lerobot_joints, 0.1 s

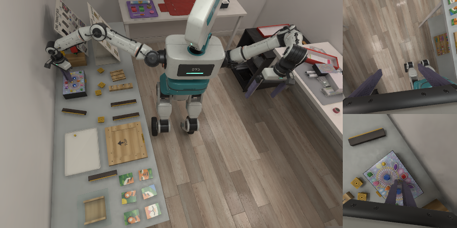R joints 44 120 -108 52 -30 66 -51, -43 -798 81, 1 0 -100, -58 -81 -1, 16. L joints -18 140 49 88 139 -106 35, 379 276 424, 0 0 -100, 0 -100 0, 128. Torso joints 308. Base. Camera 881 -296 1121, -50 14 -85, 10 99 10
{"right_j1.pos": 44.1, "right_j2.pos": 120.2, "right_j3.pos": -108.4, "right_j4.pos": 51.9, "right_j5.pos": -30.3, "right_j6.pos": 65.8, "right_j7.pos": -51.2, "right_grip.pos": 13, "left_j1.pos": -17.9, "left_j2.pos": 140.3, "left_j3.pos": 48.5, "left_j4.pos": 87.7, "left_j5.pos": 138.8, "left_j6.pos": -106.3, "left_j7.pos": 34.9, "left_grip.pos": 100, "t1.pos": 307.9, "forward.pos": 0.0, "left.pos": 0.0, "turn_left.pos": 0.0}

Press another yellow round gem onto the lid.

{"right_j1.pos": 39.0, "right_j2.pos": 122.3, "right_j3.pos": -101.6, "right_j4.pos": 55.8, "right_j5.pos": -31.9, "right_j6.pos": 66.0, "right_j7.pos": -50.5, "right_grip.pos": 13, "left_j1.pos": -18.0, "left_j2.pos": 140.4, "left_j3.pos": 48.5, "left_j4.pos": 87.5, "left_j5.pos": 138.8, "left_j6.pos": -106.4, "left_j7.pos": 34.8, "left_grip.pos": 100, "t1.pos": 307.9, "forward.pos": 0.2, "left.pos": -0.1, "turn_left.pos": 0.0}
